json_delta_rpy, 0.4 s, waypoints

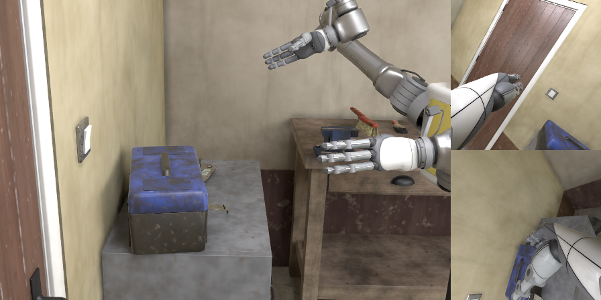R 520 -299 484, 93 28 -24, 16 -90 -40, 104, tips 9 -10 133, 25 112 135, 7 113 135, -11 113 131. L 600 216 356, 53 -80 -29, -85 -50 -20, 34, tips 30 -103 103, 29 -149 112, 5 -157 118, -18 -150 112. Camera 1189 1173 724, -31 -90 -32, -95 32 2

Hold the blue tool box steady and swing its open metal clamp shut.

{"right": {"position": {"x": 0.0, "y": 0.2, "z": 0.0}, "rotation": {"roll": 0.0, "pitch": -0.1, "yaw": 0.0}}, "left": {"position": {"x": -0.1, "y": 0.1, "z": -0.2}, "grip": 0.00, "thumb": {"thumb_x": -3.1, "thumb_y": 17.9, "thumb_z": 0.3}, "index": {"index_x": 2.8, "index_y": 27.1, "index_z": 18.0}, "middle": {"middle_x": 1.2, "middle_y": 113.7, "middle_z": -47.4}, "ring": {"ring_x": 7.6, "ring_y": 110.3, "ring_z": -44.9}}}
